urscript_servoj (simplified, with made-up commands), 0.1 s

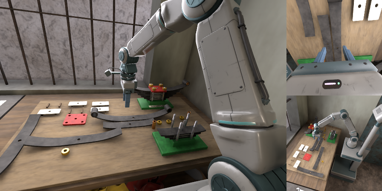R joints -4 31 17 98 -11 53 -65, 558 154 129, -1 0 -100, 100 1 -1, 56. Torso joints 495. Base. Camera -32 256 462, 86 -27 -44, -25 -96 11
servoj([-0.0763, 0.5379, 0.3011, 1.7061, -0.1887, 0.9316, -1.1334])
rq_move(126)
set_torso([0.495])
set_base([0.000, 0.000, 0.0000])

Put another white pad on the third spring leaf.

servoj([-0.1580, 0.6686, 0.2910, 1.5322, -0.2138, 0.9718, -1.0738])
set_base([0.000, 0.000, 0.0002])
